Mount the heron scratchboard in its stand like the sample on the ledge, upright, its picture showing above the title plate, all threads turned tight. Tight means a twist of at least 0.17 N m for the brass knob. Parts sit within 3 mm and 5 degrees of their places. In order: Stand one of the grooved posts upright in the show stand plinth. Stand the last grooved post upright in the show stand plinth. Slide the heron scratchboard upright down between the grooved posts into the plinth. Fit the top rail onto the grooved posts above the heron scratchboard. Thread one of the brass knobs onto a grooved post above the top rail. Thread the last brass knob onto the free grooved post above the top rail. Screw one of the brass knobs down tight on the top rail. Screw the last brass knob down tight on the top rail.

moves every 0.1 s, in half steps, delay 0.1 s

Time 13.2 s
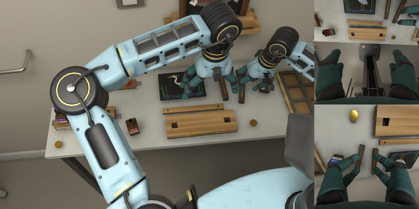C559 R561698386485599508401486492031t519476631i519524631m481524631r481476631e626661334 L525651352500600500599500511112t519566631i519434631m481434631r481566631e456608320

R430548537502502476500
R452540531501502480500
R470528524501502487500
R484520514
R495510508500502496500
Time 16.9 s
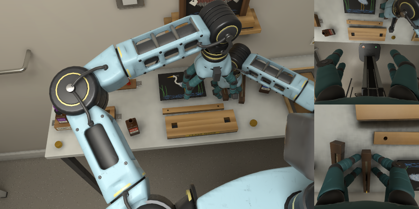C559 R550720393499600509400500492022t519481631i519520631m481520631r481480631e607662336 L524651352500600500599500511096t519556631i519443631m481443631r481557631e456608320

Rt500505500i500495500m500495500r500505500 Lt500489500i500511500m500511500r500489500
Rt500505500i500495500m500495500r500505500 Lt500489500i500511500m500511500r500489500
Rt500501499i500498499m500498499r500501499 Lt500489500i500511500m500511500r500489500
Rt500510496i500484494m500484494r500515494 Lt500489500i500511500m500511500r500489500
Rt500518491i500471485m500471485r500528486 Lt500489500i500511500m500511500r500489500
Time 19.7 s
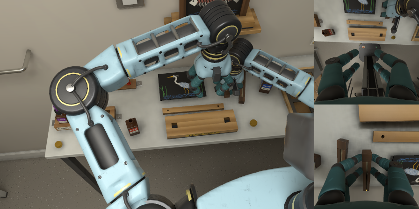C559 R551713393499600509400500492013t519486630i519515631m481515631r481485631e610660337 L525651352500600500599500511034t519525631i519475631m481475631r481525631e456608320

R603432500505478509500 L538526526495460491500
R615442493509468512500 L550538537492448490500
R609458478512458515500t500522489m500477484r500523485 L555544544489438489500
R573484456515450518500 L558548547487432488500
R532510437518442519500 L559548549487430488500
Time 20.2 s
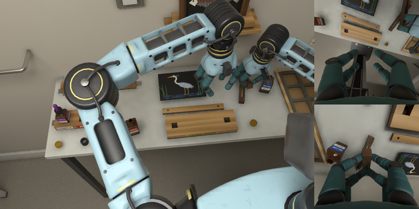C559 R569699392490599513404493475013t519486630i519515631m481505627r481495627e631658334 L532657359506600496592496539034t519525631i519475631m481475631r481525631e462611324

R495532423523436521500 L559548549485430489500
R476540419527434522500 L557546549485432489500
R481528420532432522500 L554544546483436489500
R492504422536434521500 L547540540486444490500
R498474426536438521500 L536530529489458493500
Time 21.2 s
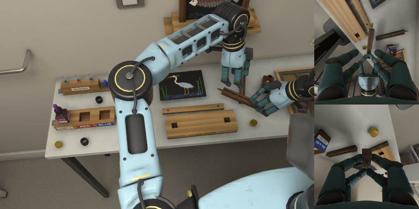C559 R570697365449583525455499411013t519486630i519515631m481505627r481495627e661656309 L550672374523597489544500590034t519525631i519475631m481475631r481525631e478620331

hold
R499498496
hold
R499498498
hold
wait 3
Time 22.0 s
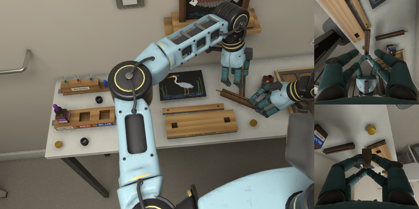C559 R569696365448582525456499410013t519486630i519515631m481505627r481495627e661656309 L550672374523597489543500590034t519525631i519475631m481475631r481525631e478620331

L496498495
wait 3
L499498496
hold
hold
R500498496504498505500t500521490i500464476
R502498495506498511500
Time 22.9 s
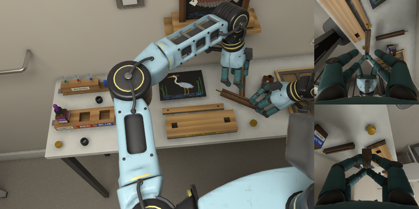C559 R569696365448582525456499410013t519486630i519515631m481505627r481495627e661656309 L550672374523597489543500590034t519525631i519475631m481475631r481525631e478620331

R506498493510498522500
R508498493513498529500 L497500497499500498500
R508498493513498529500 L494504500498500494500
R506498493511498524500 L488512502496500489500
R503498497507498514500 L479524508492502478500
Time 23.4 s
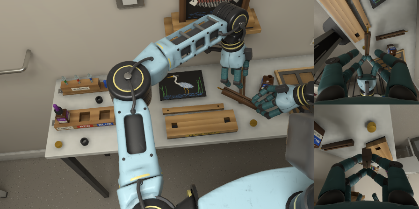C559 R571696364435571529458499409013t519486630i519515631m481505627r481495627e667652301 L550672374525596488543500590034t519525631i519475631m481475631r481525631e477621331

R499500498 L473536512487502471500
L476544511487502471500
R497500499501500502500 L485546506489502476500
L501544497494500485500
L510542492497500493500
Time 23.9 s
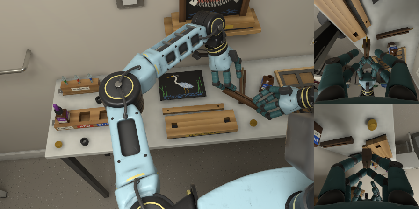C559 R571696364432567530459499409013t519486630i519515631m481505627r481495627e668651300 L546679376540590481545499590034t519525631i519475631m481475631r481525631e472629330

L515538488
L515534490
L512526491
L506518493
L502508495
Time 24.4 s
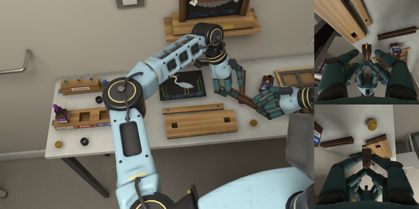C559 R571696364432566530458499409013t519486630i519515631m481505627r481495627e668651300 L549687375543588479545499589034t519525631i519475631m481475631r481525631e473633330

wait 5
R497498497
hold
hold
R497498497
hold
hold
hold
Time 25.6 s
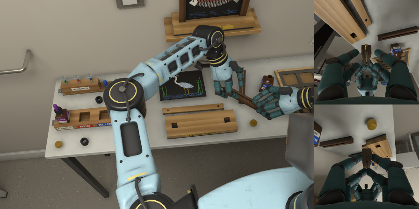C559 R571696364432566530458499409013t519486630i519515631m481505627r481495627e668651300 L550688374543588480545499590034t519525631i519475631m481475631r481525631e473634330

Lt500495500i500506500m500506500r500494500
hold
Lt500494500i500506500m500506500r500494500
Lt500494500i500506500m500506500r500494500
Lt500495500i500506500m500506500r500494500
Lt500494500i500506500m500506500r500494500
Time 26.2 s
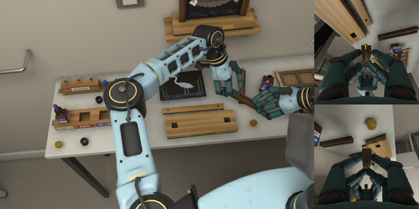C559 R571696364432566530458499409013t519486630i519515631m481505627r481495627e668651300 L550688374543588480545499590020t519518631i519482631m481482631r481518631e473634330

Lt500499500i500501500m500506500r500494500
Lm500506499r500494499
Ri501464475 Li500501499m500506500r500494500
Lm500506500r500494500
Lm500505500r500495500
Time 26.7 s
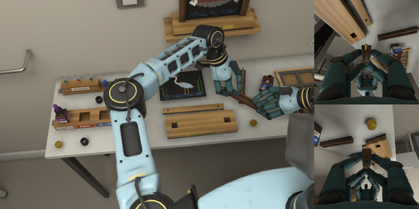C559 R571696364432566530458499409013t519486630i519515631m481505627r481495627e668651300 L550688374543588480545499590018t519517632i519482632m481490631r481510631e473634330

Lt500498499i500502499
Lt500489496i500516494m500513493r500487493
Lt500480491i500529485m500525484r500475484
Lt500475487i500538477m500533475r500467475
Lr500469476
hold
Lm500531477r500469477
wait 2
Rt500511496i501480490m500488493r500512493
Rt501500500i500500499m500499500r500499500
Rt500498500i500502500m500502500r500498500
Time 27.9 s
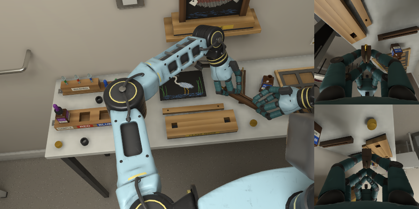C559 R570696364432566530458499409014t519485630i519515631m481505627r481494627e668651300 L550688374543588480545499590013t519514630i519484631m481495630r481505630e473634330

Rt500496500i500504500m500504500r500496500
Rt499491500i500507500m500512501r500490501
Rt499490501i500508500m500514503r500487503
Rt500494500i500505500m500513503r500488503
Rt500499500m500509502r500491502
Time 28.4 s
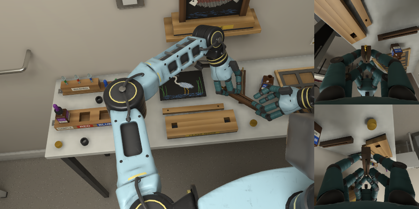C559 R571696364432566530458499409032t518475631i519523631m481516629r481483629e668651300 L550688374543588480545499590013t519514630i519484631m481495630r481505630e473634330

Rt500501500m500506501r500494501
Rr500496501
hold
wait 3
R501496497
R506492493
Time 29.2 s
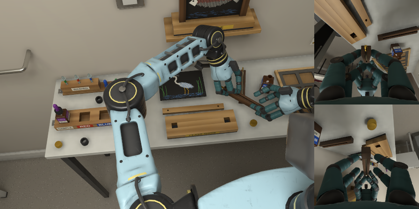C559 R571696364432566530458499409033t518476631i519524631m481524631r481476631e668651300 L550688374543588480545499590013t519514630i519484631m481495630r481505630e473634330

R514484491499502498500
R525474486497502499500
R528470490492508496500
R527474498483514494500
R513488512471526490500 L496498495499500503500
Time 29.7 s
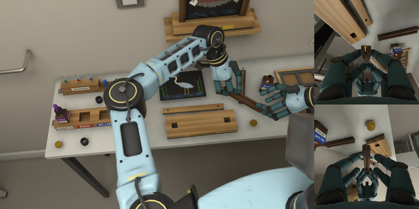C559 R575692362433568530456497410033t518476631i519524631m481524631r481476631e670646298 L550688374543588480545499590013t519514630i519484631m481495630r481505630e473634330

R499506530458536486500 L489496493499498509500
R484520544451546482500 L475494490500494522500
R478528551447554479500 L458490484501488536500
R475530552449558477500 L442486477499484549500
R472530551452562473500 L429480469500480562500
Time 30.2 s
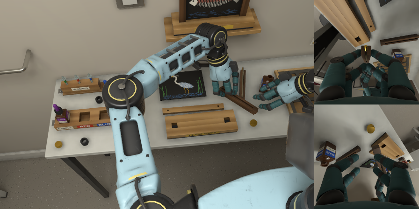C559 R574695370450583523431478431033t518476631i519524631m481524631r481476631e663654307 L545687373531593481541505591013t519514630i519484631m481495630r481505630e473631330

R472532551457564471500 L422478467502478570500e515436501
R472532551461566470500 L416478465506476574500e522436500
R473532553465566468500 L416480465509476576500e525440497
R473532553467568468500 L415480466513476576500
R474532550473566467500 L415480466515476575500
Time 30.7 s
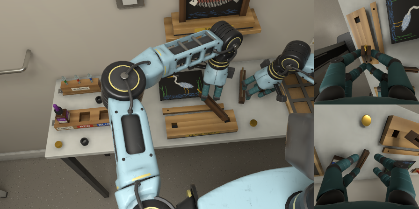C559 R570702381477597512405480477033t518476631i519524631m481524631r481476631e643661325 L528684366486598485519518597013t519514630i519484631m481495630r481505630e474618330

R477530547478560470500 L415480466519478574500
R482524537484550474500 L419484466522480571500
R486516526490536480500 L426490468523482566500
R491510516495522487500 L438500472520486554500e533476498
L454512479515490541500e533480498
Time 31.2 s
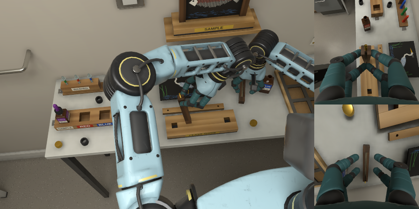C559 R566707389499600502401499516033t518476631i519524631m481524631r481476631e623660335 L511681360442581492497507600013t519514630i519484631m481495630r481505630e479610329

L469518486510494526500e530488500
R499500498502502499500 L485520493
L494514496502498506500t500477489i500537476
hold
hold
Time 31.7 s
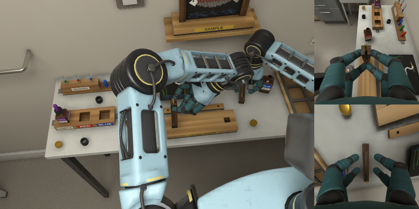C559 R566708390501600502402501519033t518476631i519524631m481524631r481476631e620660336 L505684358431572494492501600013t519514630i519484631m481495630r481505630e484608329

hold
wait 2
R499506498i500499500r500501500
R501516497t500504499i500494499m500495499r500506499
R500532496499498503500t501500500i500499500m500501500r500501500
R500546496t500503499i500495499m500495499r500505499
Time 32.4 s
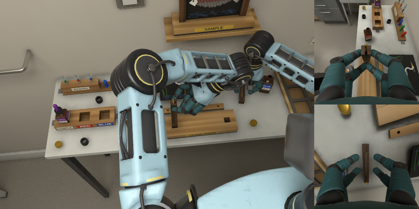C559 R566710390501600502402501519029t518477631i519522631m481522630r481478631e620660336 L505684358431572494492501600013t519514630i519484631m481495630r481505630e484608329

R500550496t500499501i500502501m500501501r500498501
R500548496
R499534498
R499524498i500501500r500499500
R499512498
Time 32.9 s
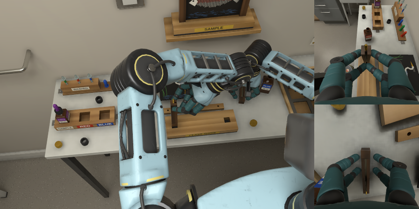C559 R566719390500600501402500518030t519477631i519523631m481523631r481477631e620663335 L505684358431572494492501600013t519514630i519484631m481495630r481505630e484608329

hold
hold
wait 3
L501502497
L501504497
L501508497
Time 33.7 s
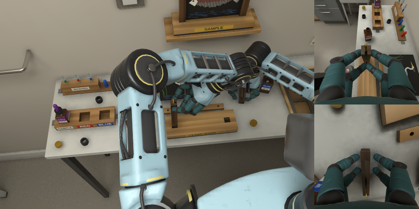C559 R566720390500600501402500518030t519476631i519523631m481523631r481477631e619663334 L505684358431572494492501600013t519514630i519484631m481495630r481505630e484608329

L501510497
L503512497
L501512497
L501512497
L499512498
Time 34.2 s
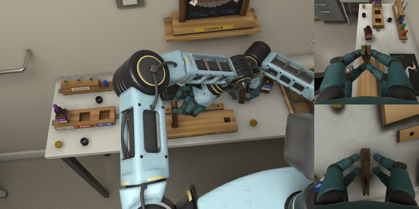C559 R566720390500600501402500518030t519476631i519523631m481523631r481477631e619663334 L506687358431572494492501600013t519514630i519484631m481495630r481505630e485610330

L499514498
L499498498
hold
hold
hold
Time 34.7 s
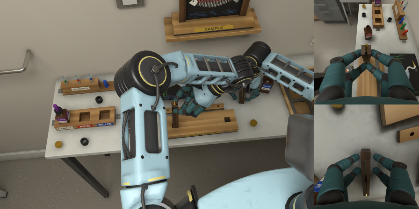C559 R566720390500600501402500518030t519476631i519523631m481523631r481477631e619663334 L506687358430571494492501600013t519514630i519485631m481495630r481505630e485610330

hold
hold
L499498496
hold
L499494498
hold
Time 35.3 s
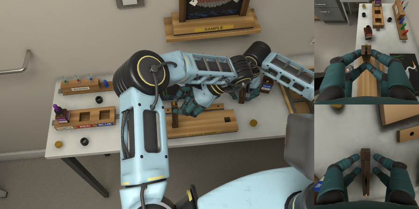C559 R566720390500600501402500518030t519476631i519523631m481523631r481477631e619663334 L506687357431572494492501600013t519514630i519485631m481495630r481505630e485610330

L499492498
hold
hold
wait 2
L501500497500502500500
L500502496503502501500
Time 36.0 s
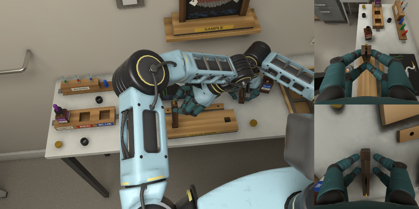C559 R566720390500600501402500518030t519476631i519523631m481523631r481477631e619663334 L506686358431572494492501600013t519514630i519485631m481495630r481505630e485609330

L500506496
L501510497
L501512497
L499512498
L499498498
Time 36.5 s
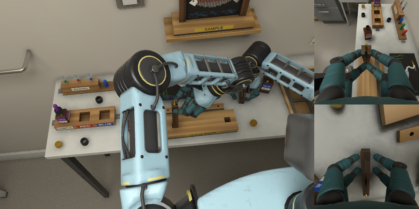C559 R566720390500600501402500518030t519476631i519523631m481523631r481477631e619663334 L506687357430571495493500600013t519514630i519485631m481495630r481505630e485610330

L497498499
hold
hold
hold
hold
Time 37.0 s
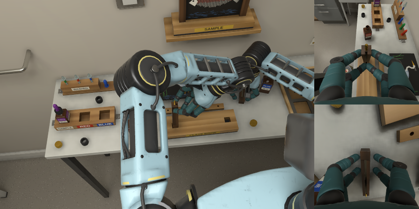C559 R566720390500600501402500518030t519476631i519523631m481523631r481477631e619663334 L506687357430571495493500600013t519514630i519485631m481495630r481505630e485610330

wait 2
L499498498
L497498497
L497500497
L497502497
L497506497
L499508498
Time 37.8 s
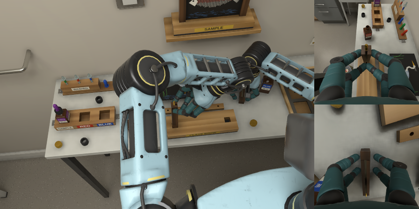C559 R566720390500600501402500518030t519476631i519523631m481523631r481477631e619663334 L506687357430571495493500600013t519514630i519485631m481495630r481505630e485610330

L499510498
L499512498
L499512498
L499512496
L499512496
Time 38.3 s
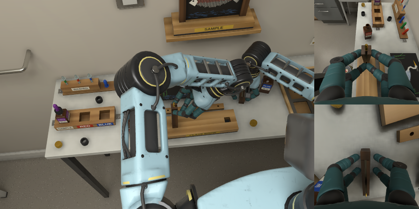C559 R566720390500600501402500518030t519476631i519523631m481523631r481477631e619663334 L506690358430571495493500600013t519514630i519485631m481495630r481505630e485611330

L499512496
L499512498
L499510498
L499508498
L499506498
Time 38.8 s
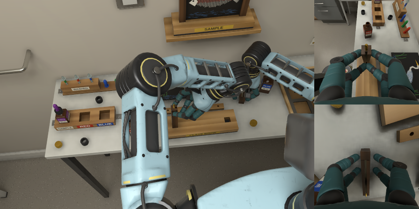C559 R566720390500600501402500518030t519476631i519523631m481523631r481477631e619663334 L506692357430571495493500600013t519514630i519485631m481495630r481505630e486613331

hold
L499498498
hold
hold
hold
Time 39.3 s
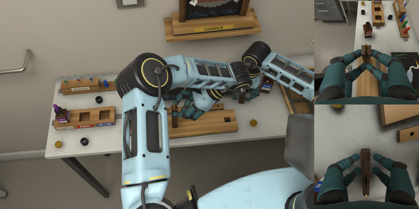C559 R566720390500600501402500518030t519476631i519523631m481523631r481477631e619663334 L506692357430571495493500600013t519514630i519485631m481495630r481505630e486613331

L499500496
hold
Rt500506500i500495500m500495500r500505500 Lt500488495i500521490m500517490r500483490
Lt499500500i500499500m500501500r500501500
Rt500506500i500495500m500495500r500505500 Lt500502500i500498500m500498500r500502500
Rt500506500i500495500m500495500r500505500 Lt500504500i500496500m500496500r500504500
Rt500506500i500495500m500495500r500505500 Lt500510500i500490500m500484500r500514500
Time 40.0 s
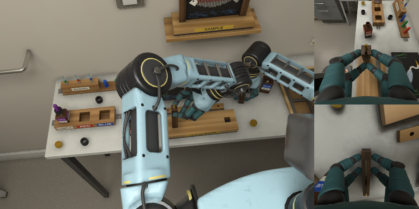C559 R566720390500600501402500518020t519482631i519519631m481519631r481481631e619663334 L506692357430571495493500600017t518516631i519482631m481494631r481507630e486613331

Rt500504500i500499500m500495500r500505500 Lt500514500i500487500m500482501r500517501
Rt500506497i500491497m500492497r500508497 Lt500508500i500492500r500515501
Rt500515493i500477490m500478490r500521490 Lt500502500i500499500m500491500r500509500
Rt500523488i500465480m500466480r500533481 Li500502500
Rt500524487i500463477m500464477r500535478 Lr500502500
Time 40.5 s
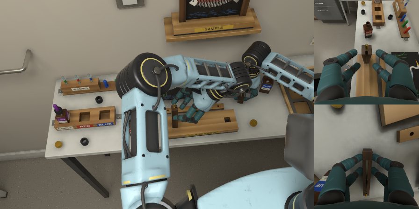C559 R566720390500600501402500518015t519486631i519517631m481516631r481485631e619663334 L506692357430571495493500600039t518527631i519472631m481476631r481524631e486613331

Rr500534479
Rm500465478 Lr500501500
hold
L499498498
L501496497
L504494499
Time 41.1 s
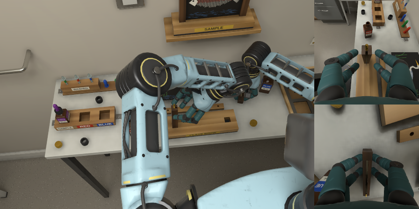C559 R566720390500600501402500518013t519487630i519516631m481515631r481486631e619663334 L506692357430571495493500600036t518526631i519474631m481474631r481526631e486613331

L508488499
L515478499
L521462499
L526448501499502498500
R499494498 L534438504495506493500
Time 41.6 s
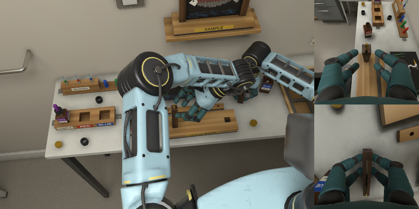C559 R566720390500600501402500518013t519487630i519516631m481515631r481486631e619663334 L508689358430571495493500600036t518526631i519474631m481474631r481526631e487612330

R499490498 L544436509489510483500
R501476497 L555442516483518472500
R500460496 L566456522476526460500
R510442488503496501500 L575466530474532452500
R523430476503492503500 L580472532473536446500
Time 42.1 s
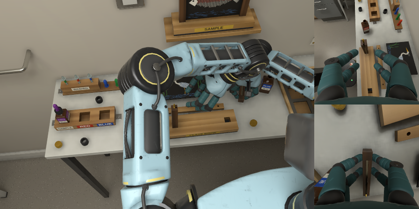C559 R566717390500600501402500518013t519487630i519516631m481515631r481486631e620663335 L518677360440580495503509600036t518526631i519474631m481474631r481526631e487607329

R541430457507482506500 L581472534476540443500
R560438437510470509500 L583472533480542441500
R558454421518456513500 L583474533485544442500
R542470418523444515500 L583482533489544442500
R512484423527434515500 L577490533492542443500
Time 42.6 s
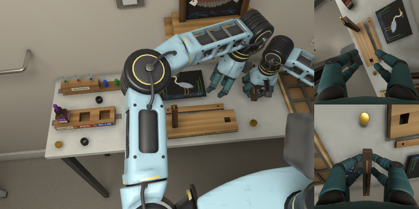C559 R574704381494600508400494503013t519487630i519516631m481515631r481486631e636661330 L536672368474596492536517592036t518526631i519474631m481474631r481526631e487610330

R483492438532430516500t500522488 L569502532495540446500
R468492448535428515500 L553508527498532456500
R466486455539428513500 L537510520501524468500
R471478455540432511500 L523508511501514480500
R474472459541438508500
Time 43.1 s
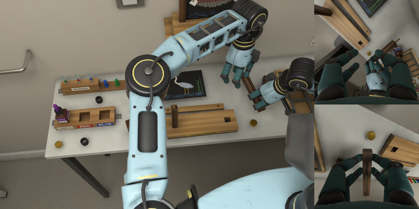C559 R572701369476594523412489454013t519487630i519516631m481515631r481486631e652660319 L550671375506599491563504578036t518526631i519474631m481474631r481526631e487616331

R476474464534450506500
R478480474525464504500 L499500498501500497500
R484488485516478503500
R488494492
hold
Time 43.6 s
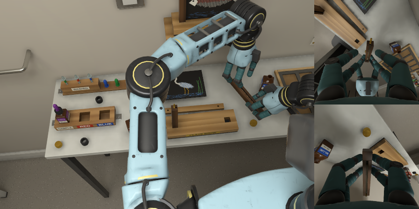C559 R568697363462586533434499425013t519487630i519516631m481515631r481486631e658658313 L552672375510599491565500576036t518526631i519474631m481474631r481526631e487617332

hold
hold
L499506498500504500500
L501516497499506498500
L506532498499508498500
L507542497501510497500
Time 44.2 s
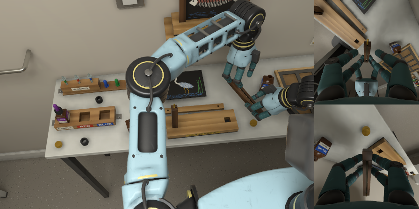C559 R567697363461586534435500424013t519487630i519516631m481515631r481486631e658658313 L552673375510599491566500575036t518526631i519474631m481474631r481526631e487618332

L507546497501508497500
L507544495
L502534495
L500524496
hold
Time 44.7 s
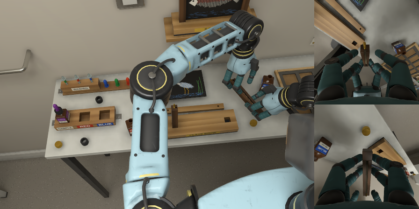C559 R567697363461586534435500424013t519487630i519516631m481515631r481486631e658658313 L554682375511599490570499572036t518526631i519474631m481474631r481526631e488622332

L499506496
hold
Rt500521490i500464477m500465477
hold
hold
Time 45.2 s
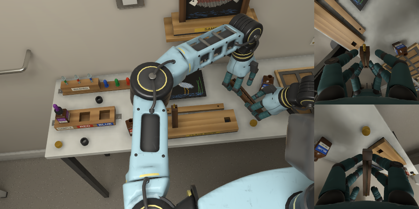C559 R567697363461586534435500424013t519487630i519516631m481515631r481486631e658658313 L554684375511599490570499572036t518526631i519474631m481474631r481526631e488623332

L496496495502498499500t500496500i500505500m500505500r500495500
L493492494503496501500
Lt500496500i500505500
Lt500496500i500505500m500505500r500496500
Lt500496500i500505500m500504500r500496500
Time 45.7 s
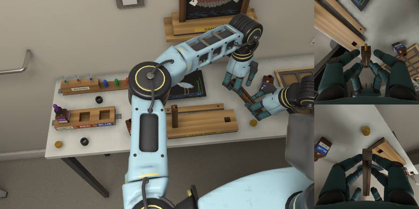C559 R567697363461586534435500424013t519486630i519516631m481515631r481485631e658658313 L554683375511599492568499573028t518522631i519478631m481478631r481522631e487623332

Lt500496500i500505500m500504500r500496500
Lt500496500i500505500m500504500r500496500
Lt500496500i500505500m500504500r500496500
Lt500496500i500500499m500504500r500496500
Lt500501500i500500499m500504500r500496500
Lm500504500r500496500
Li500501500m500504500r500496500
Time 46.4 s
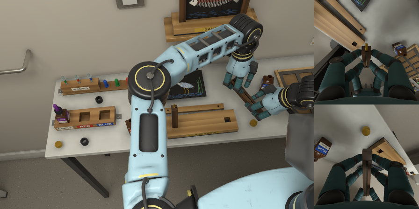C559 R567697363461586534435500424013t519486630i519516631m481515631r481485631e658658313 L554683375511599492568499573019t518517631i519482631m481487631r481514631e487622332

L499502498499502498500i500500501m500504500r500501500
L502504499497504499500m500504500
L503504501i500500499m500504500r500502500
L502502499t500496499i500508497m500505498r500494498
Lt500487495i500522491m500518491r500480491
Lt500479490i500534482m500528481r500468482
